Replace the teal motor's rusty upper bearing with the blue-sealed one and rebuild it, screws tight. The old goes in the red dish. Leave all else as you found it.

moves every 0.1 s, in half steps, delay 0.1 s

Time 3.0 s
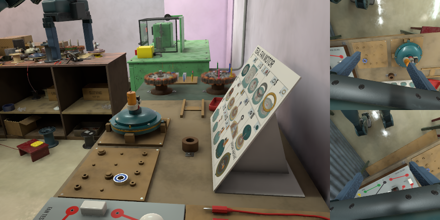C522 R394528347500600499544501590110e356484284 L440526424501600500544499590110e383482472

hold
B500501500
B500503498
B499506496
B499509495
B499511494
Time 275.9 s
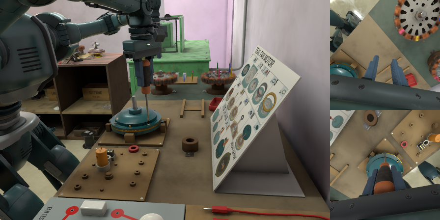C522 R484553438500600498423499436029e443483378 L488551527500600499589500545029e436517577

R500506500501558499500
R501506499501546499500
R503506500501546499500
R503506500500546500500
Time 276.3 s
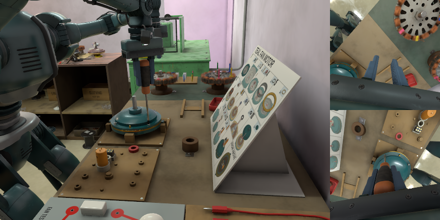C522 R483553438500600498407499464029e442481379 L488551527500600499589500545029e436517577

R503506500500544500500
R501506499501544499500
R500506500501546499500
R503506500501546499500
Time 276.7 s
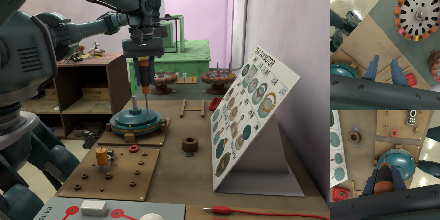C522 R483553438500600498401500489029e441480380 L488551527500600499589500545029e436517577

R503506500500544500500
R503506500500546500500
R501506499501544499500
R500500500500500500500
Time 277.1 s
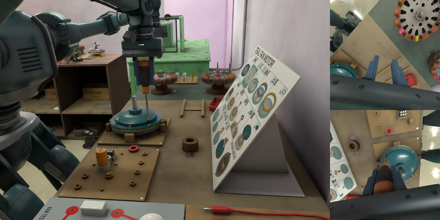C522 R484553438500600498401500514029e441478382 L488551527500600499589500545029e436517577

hold
hold
hold
R500500500500500500500
hold
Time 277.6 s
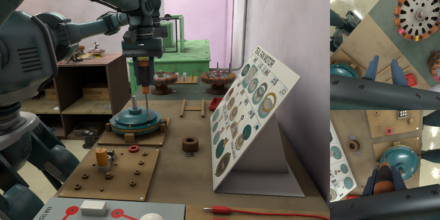C522 R484553438499600498400500508029e441478382 L489551527500600499589500545029e436517577

R499484499
R494462500501498499500
R465458502501488499500
R425476509500474500500
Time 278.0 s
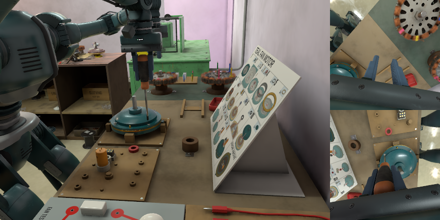C522 R478547438500600498400500501029e438476380 L489551527500600499589500545029e436517577

R401492514500466500500
R399498514501464501500
R415506511501462501500
R444516507500460503500
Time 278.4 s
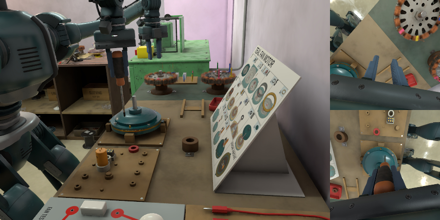C522 R459548441501600499403500474029e433471375 L488551527500600499589500545029e436517577

R472514504499442501500
R490506502500416500500
R499502501500400500500
R501500501500396500500
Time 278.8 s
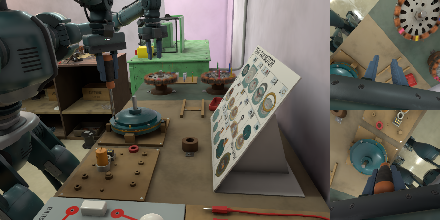C522 R457549441501600499437499422029e436476372 L489551527500600499589500545029e436517577

R501500501500394500500
R500500500500394500500
R500500500500394500500e514528491
R500500500500394500500
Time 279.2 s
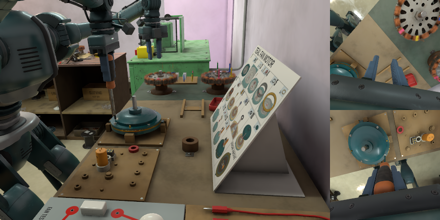C522 R457549441501600499511499401029e440483370 L489551527500600499589500545029e436517577

R500498500500394500500
R499500499499394501500
R500500500499394501500
R500500500500394500500e511526497
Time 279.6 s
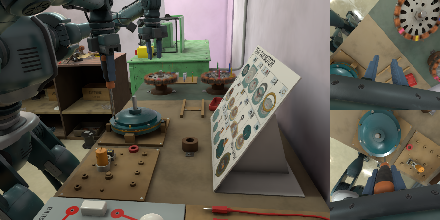C522 R457549441500600499578500437029e443490368 L489551527500600499589500545029e436517577

R500500500500394500500
R500500500500394500500
R500500500501394501500
R500500500501394501500e507522498
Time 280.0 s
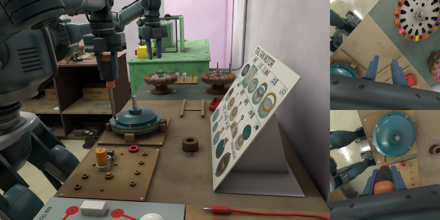C522 R457549441499600500599501510029e445496368 L489551527500600499589500545029e436517577

R500500500500394500500
R500498500500394500500
R500500500500394500500
R500500500500394500500
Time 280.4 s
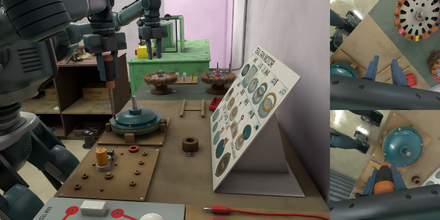C522 R457549441499600500563501577029e447501368 L489551527500600499589500545029e436517577

R500500500500424500500
R500500500500468500500
hold
hold
